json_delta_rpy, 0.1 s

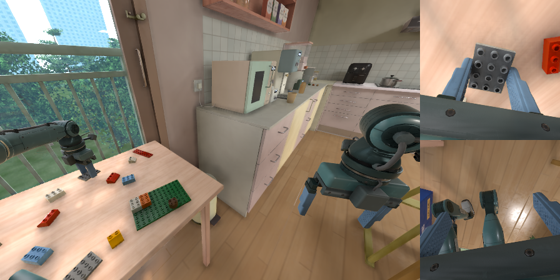R 366 -198 168, 0 0 -100, 0 -100 0, 110. L 443 641 42, 0 1 -100, -8 -100 -1, 46. Base. Head 14 29. Camera 118 21 462, 85 20 -49, 23 -97 0

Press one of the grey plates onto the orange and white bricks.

{"left": {"position": {"x": -4.4, "y": -22.7, "z": 3.7}, "rotation": {"roll": 0.1, "pitch": -0.1, "yaw": -2.9}, "grip": 0.33}}
